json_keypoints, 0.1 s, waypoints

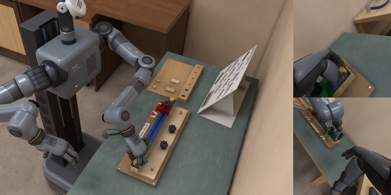R 336 -420 183, 0 0 -100, 91 42 0, 96, tips 17 -13 122, 29 106 123, 6 107 125, -18 107 121. L 551 -216 69, 2 -2 -100, -98 18 -3, 13, tips 17 -34 123, 25 -62 124, 6 -64 124, -14 -43 56. Camera 907 -858 1179, -32 64 -70, 86 50 6
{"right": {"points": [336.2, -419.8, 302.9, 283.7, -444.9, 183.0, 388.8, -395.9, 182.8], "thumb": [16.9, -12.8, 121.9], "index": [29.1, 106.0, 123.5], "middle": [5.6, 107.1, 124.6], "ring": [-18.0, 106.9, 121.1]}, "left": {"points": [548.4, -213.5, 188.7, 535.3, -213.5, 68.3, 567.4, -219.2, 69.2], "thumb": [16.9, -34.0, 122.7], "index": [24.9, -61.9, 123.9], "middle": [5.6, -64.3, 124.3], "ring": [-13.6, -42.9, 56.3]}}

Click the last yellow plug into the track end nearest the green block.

{"right": {"points": [339.1, -420.0, 302.2, 286.3, -445.1, 182.4, 391.4, -396.0, 182.0], "thumb": [16.8, -12.7, 121.9], "index": [29.1, 105.9, 123.5], "middle": [5.6, 107.0, 124.6], "ring": [-18.0, 106.8, 121.1]}, "left": {"points": [549.4, -214.2, 172.1, 540.0, -212.4, 52.0, 560.4, -216.0, 52.1], "thumb": [25.0, -80.8, 92.8], "index": [22.9, -36.9, 112.0], "middle": [5.6, -38.0, 110.3], "ring": [-13.6, -42.9, 56.2]}}
